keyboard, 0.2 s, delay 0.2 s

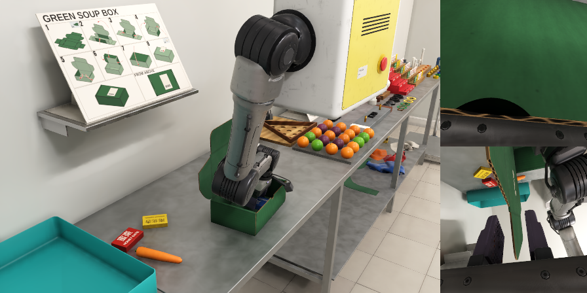R 98 500 1382, -39 64 -66, 86 0 -51, 30. L 118 740 1261, -18 98 10, -50 0 -86, 66. Base. Camera 763, 0 39 92, 100 0 0

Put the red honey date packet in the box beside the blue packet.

L> r22
